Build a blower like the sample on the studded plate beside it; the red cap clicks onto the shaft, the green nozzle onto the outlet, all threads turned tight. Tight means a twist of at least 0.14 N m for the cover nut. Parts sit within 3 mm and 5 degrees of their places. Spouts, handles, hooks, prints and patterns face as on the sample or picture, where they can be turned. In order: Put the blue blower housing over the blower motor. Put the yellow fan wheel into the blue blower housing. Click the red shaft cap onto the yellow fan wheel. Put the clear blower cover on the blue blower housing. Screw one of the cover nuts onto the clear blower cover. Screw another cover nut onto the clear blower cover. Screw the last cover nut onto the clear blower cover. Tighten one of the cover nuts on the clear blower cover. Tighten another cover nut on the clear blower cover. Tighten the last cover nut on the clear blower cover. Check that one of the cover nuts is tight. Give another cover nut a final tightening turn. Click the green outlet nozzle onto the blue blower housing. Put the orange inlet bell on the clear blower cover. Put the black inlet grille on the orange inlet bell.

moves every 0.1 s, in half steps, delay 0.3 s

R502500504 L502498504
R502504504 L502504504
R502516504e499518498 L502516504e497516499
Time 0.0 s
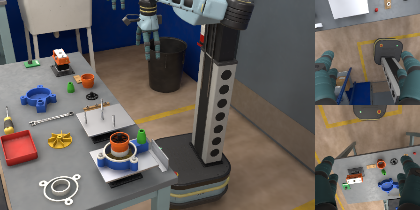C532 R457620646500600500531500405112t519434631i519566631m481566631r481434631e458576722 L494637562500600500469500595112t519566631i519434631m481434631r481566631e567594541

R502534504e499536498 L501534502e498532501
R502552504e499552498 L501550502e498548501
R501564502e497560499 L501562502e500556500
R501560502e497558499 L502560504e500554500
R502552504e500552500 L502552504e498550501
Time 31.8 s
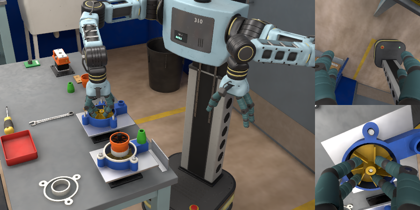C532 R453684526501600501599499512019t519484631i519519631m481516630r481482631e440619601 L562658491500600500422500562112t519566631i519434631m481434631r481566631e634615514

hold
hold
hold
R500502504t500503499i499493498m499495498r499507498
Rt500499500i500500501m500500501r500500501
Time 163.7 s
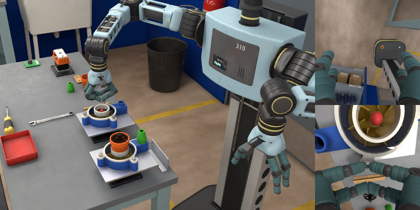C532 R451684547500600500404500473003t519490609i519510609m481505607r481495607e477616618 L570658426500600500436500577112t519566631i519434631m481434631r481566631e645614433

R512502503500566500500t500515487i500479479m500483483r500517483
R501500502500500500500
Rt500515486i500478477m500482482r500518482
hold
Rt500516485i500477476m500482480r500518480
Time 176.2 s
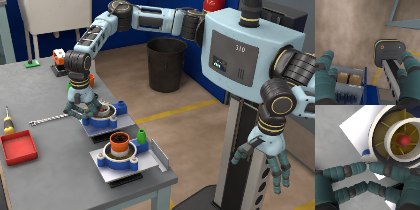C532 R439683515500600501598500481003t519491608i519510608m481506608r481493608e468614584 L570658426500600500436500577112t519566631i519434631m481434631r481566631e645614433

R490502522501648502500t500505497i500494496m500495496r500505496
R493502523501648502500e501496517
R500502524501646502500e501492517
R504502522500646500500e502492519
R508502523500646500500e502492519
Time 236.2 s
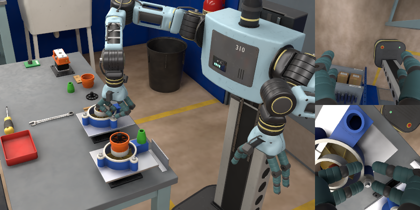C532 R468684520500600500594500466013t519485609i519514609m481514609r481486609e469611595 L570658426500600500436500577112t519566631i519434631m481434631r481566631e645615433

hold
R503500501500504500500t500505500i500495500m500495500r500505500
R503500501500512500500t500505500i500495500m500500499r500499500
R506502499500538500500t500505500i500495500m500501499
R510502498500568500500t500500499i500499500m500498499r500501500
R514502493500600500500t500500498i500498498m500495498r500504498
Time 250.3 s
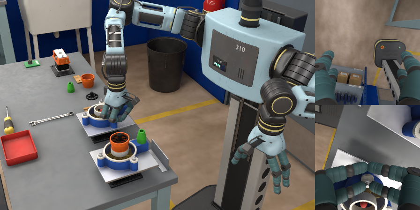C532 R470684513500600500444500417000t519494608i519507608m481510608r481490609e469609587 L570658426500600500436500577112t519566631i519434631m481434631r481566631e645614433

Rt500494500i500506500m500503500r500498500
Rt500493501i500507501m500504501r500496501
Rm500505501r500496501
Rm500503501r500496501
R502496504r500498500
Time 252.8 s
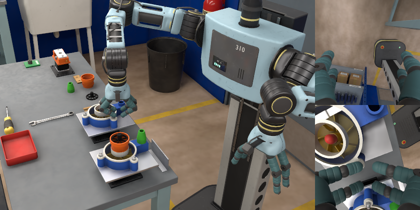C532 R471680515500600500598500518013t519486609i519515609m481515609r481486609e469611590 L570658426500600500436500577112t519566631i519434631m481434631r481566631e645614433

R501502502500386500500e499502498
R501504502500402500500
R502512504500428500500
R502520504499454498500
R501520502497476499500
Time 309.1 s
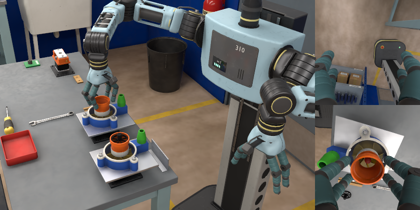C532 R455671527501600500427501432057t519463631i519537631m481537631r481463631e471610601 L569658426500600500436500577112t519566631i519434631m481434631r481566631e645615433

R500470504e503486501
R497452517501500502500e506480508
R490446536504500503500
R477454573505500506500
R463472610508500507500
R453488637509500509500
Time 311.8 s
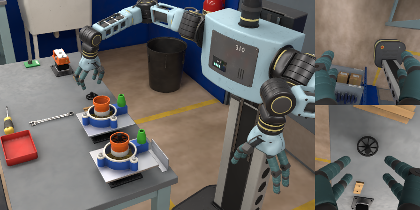C532 R432690591488598513427500432058t519463631i519537631m481537631r481463631e493625637 L569658426500600500436500577112t519566631i519434631m481434631r481566631e645615433

Rt500502500i500496500m500496500r500504500
Rt500506499i500491498m500491498r500509498
Rt500501500i500499500m500499500r500502500
Rt500504499i500494498m500494498r500507498
Rt500500501i500500501m500500501r500500501
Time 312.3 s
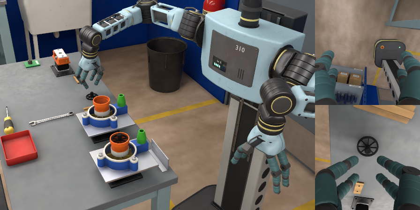C532 R432690591488598513427500432030t519477631i519523631m481523631r481477631e493625637 L569658426500600500436500577112t519566631i519434631m481434631r481566631e645615433

Rt500502500i500496500m500496500r500504500
Rt500498501i500502501m500502501r500498501
Rt500499501
Ri500502501m500502501
hold
R503500501
R501512502
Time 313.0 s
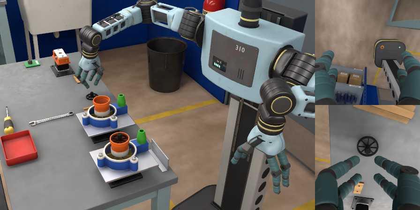C532 R432690591488598513427500432025t519479632i519521631m481520631r481480631e493625637 L569658426500600500436500577112t519566631i519434631m481434631r481566631e645615433

R499526503t500500499
R499542503
R499550503
R501542502
R503530501
hold
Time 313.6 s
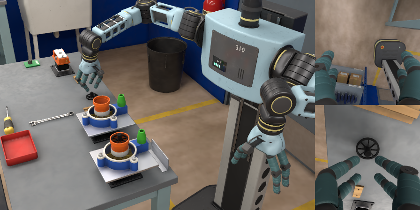C532 R432695592488598513427500432025t519479631i519521631m481520631r481480631e493625637 L569658426500600500436500577112t519566631i519434631m481434631r481566631e645615433

hold
hold
hold
Rt500504500i500495500m500495500r500504500
hold
Rt500504500i500495500m500495500r500504500
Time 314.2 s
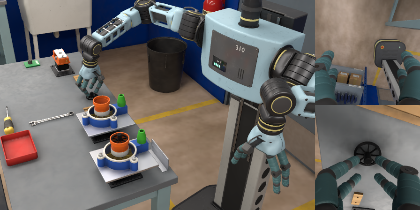C532 R432700592488598513427500432025t519479631i519521631m481520631r481480631e492625636 L569658426500600500436500577112t519566631i519434631m481434631r481566631e645615433

Rt500504500i500495500m500495500r500504500
Rt500504500i500495500m500495500r500504500
Rt500504500i500495500m500495500r500504500
Rt500499500i500499500m500495500r500504500
Rm500495500r500504500
Rm500495500r500504500
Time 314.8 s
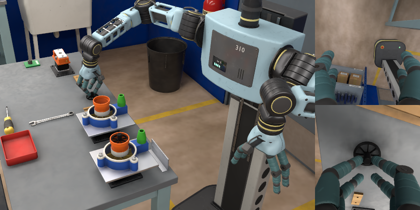C532 R432700592488598513427500432012t519485631i519514631m481513631r481486631e492625636 L569658426500600500436500577112t519566631i519434631m481434631r481566631e645615433

Rm500495500r500504500
Rr500504500
Rr500505500
Rt500503499i500494498m500495497r500504498
Rt500507498i500488495m500488494r500510495
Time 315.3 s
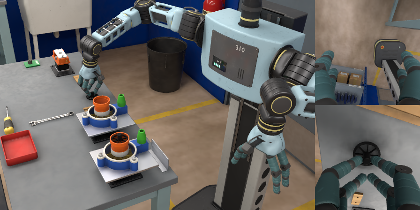C532 R432700592488598513427500432013t519484631i519513631m481506631r481491631e492625636 L569658426500600500436500577112t519566631i519434631m481434631r481566631e645615433

Rt500511496i500483492m500483491r500515492
Rr500515492
hold
hold
R500486500
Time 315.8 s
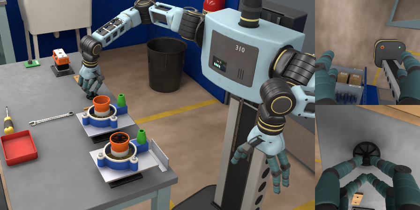C532 R432700592488598513427500432009t519486630i519511630m481504631r481493631e492625636 L569658426500600500436500577112t519566631i519434631m481434631r481566631e645615433

R500470500
R503448501
R503426501500498500500
R503400501500490500500
R502380499500484500500
R506366489500476500500
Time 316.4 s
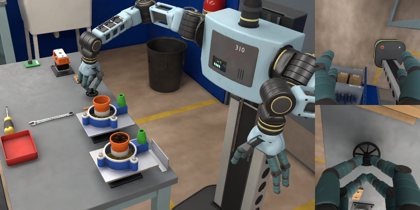C532 R432694592488598513427500432009t519486630i519511630m481504631r481493631e492625636 L569658426500600500436500577112t519566631i519434631m481434631r481566631e645615433

R510362473500470500500
R520378440502466499500
R530404409502464499500
R536440379502462499500
R542468363500460500500
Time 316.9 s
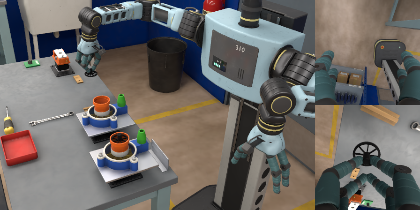C532 R432668589486598510438499422009t519486630i519511630m481504631r481493631e494624638 L569658426500600500436500577112t519566631i519434631m481434631r481566631e645614433

R546488357499460498500e446456432
R547496355499462498500e445454424
R546498357500466500500e446452413
R545500360500472500500e449458405
R541504370497480499500
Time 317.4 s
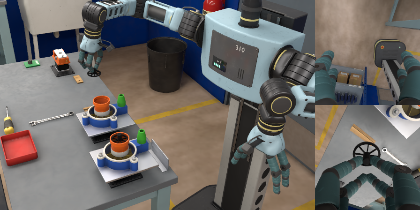C532 R440658562484598507462500407009t519486630i519511630m481504631r481493631e484618628 L569658426500600500436500577112t519566631i519434631m481434631r481566631e645614433

R536506384497486499500
R530510409
R523512432
R514514460
R507512481
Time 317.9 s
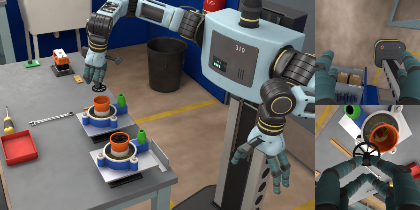C532 R448659535483598505478501402009t519486630i519511630m481504631r481493631e474609609 L569658426500600500436500577112t519566631i519434631m481434631r481566631e645615433

hold
R502504499
hold
hold
hold
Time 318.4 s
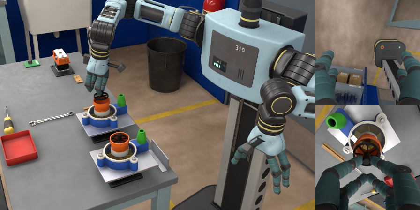C532 R450661528483598504479500402009t519486630i519511630m481504631r481493631e471608601 L570658426500600500436500577112t519566631i519434631m481434631r481566631e645615433

hold
R501500502501498502500
R502500499503492505500
R504502498504490509500
R505504497506494513500
R506506499504498514500
R504508500504500514500
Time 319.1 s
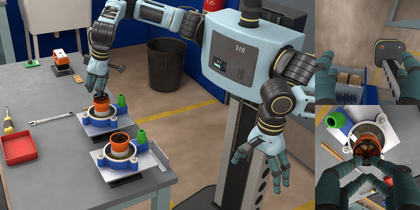C532 R450661527481598504481501402009t519486630i519511630m481504631r481493631e471608601 L570658426500600500436500577112t519566631i519434631m481434631r481566631e645615433

R505508502502500510500
R507508501501500506500
R505506502
R505504502499500498500
R501506502499500494500
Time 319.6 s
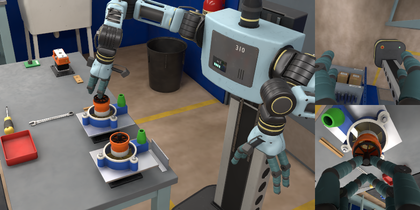C532 R451663527473596507483502402009t519486630i519511630m481504631r481493631e471608600 L570658426500600500436500577112t519566631i519434631m481434631r481566631e645615433

R499506503497500488500
R497508504496500486500
R495510504497500484500
R495510504497500484500
R496510502497500488500
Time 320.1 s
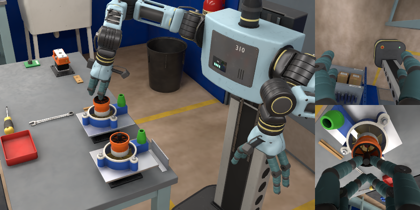C532 R451664527476597506483502402009t519486630i519511630m481504631r481493631e471608600 L570658426500600500436500577112t519566631i519434631m481434631r481566631e645615433

R496508502497500493500
R499504503
Rt500510496i500485494
hold
hold
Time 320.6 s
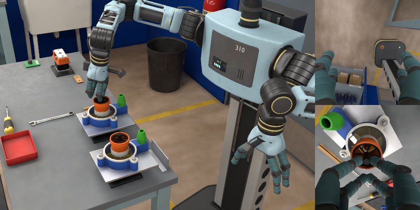C532 R450667527485599504483501401009t519486630i519511630m481504631r481493631e471610601 L570658426500600500436500577112t519566631i519434631m481434631r481566631e645615433

Rt500505498i500492497m500492496r500508496
Rt500499500i500500499m500499500r500499500
Rt500498500i500502500m500502500r500498500
Rt500496500i500504500m500504500r500496500
Rt500496500i500504500m500504500
Rm500504500r500496500
Rt500501500i500502500m500510500r500494500
Ri500502500r500494500
Rt500502501
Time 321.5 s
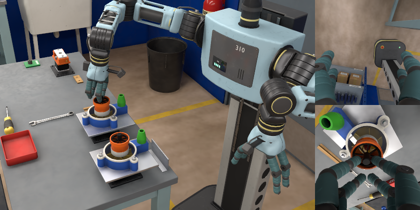C532 R450667527485599504483501401018t519481630i519515631m481508631r481489631e471610601 L570658426500600500436500577112t519566631i519434631m481434631r481566631e645615433

hold
hold
hold
R501486502
R501470502
R499446507e504478500
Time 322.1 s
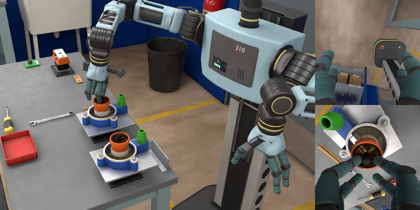C532 R450667527485599504483501401018t519483631i519517631m481517631r481483631e471610601 L570658426500600500436500577112t519566631i519434631m481434631r481566631e645615433

R496428515
R485414538
R471410560
R459420579
R458432584
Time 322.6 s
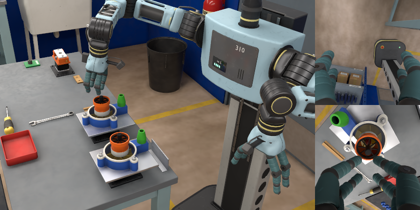C532 R450658528485599504483501401018t519483631i519517631m481518631r481483631e472607601 L570658426500600500436500577112t519566631i519434631m481434631r481566631e645615433

R465450576
R472462562
R481474540503500501500
R490484525
hold
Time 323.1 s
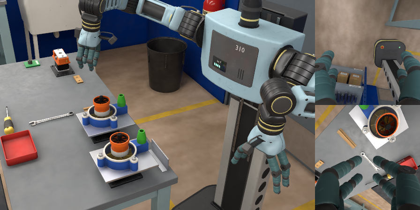C532 R442643543485599503483500401018t519483631i519517631m481518631r481483631e475607611 L569658426500600500436500577112t519566631i519434631m481434631r481566631e645615433

Rt500499500
hold
hold
Rt500494500i500506500m500506500r500494500
Rt500482500i500518500m500518500r500482500
Rt500472500i500529500m500529500r500471500
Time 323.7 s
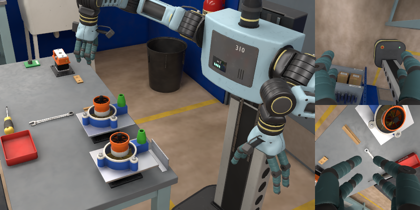C532 R440640548485599504483502401019t519482631i519517631m481518631r481483631e476607613 L569658426500600500436500577112t519566631i519434631m481434631r481566631e645615433

Rt500466500i500536500m500536500r500464500
Rt500469499i500534499m500534499r500466499
Ri500523499r500477499
hold
hold
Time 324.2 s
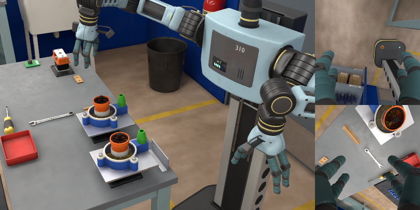C532 R440640548485599504483502401085t519448632i519549632m481549632r481451632e476607613 L569658426500600500436500577112t519566631i519434631m481434631r481566631e645615433

Ri500501500m500501500r500499500
hold
hold
hold
hold
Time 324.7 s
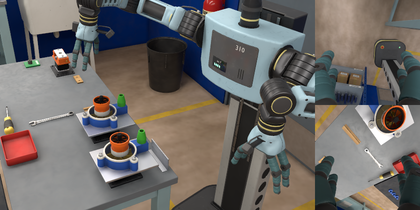C532 R440640548485599504483502401112t519434631i519566631m481566631r481434631e476607613 L569658426500600500436500577112t519566631i519434631m481434631r481566631e645615433

hold
hold
hold
hold
hold
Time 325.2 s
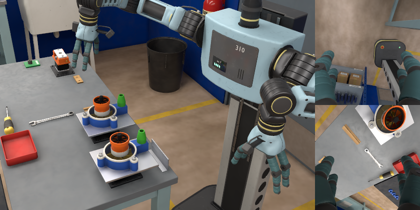C532 R440640548485599504483502401112t519434631i519566631m481566631r481434631e476607613 L569658426500600500436500577112t519566631i519434631m481434631r481566631e645615433

done
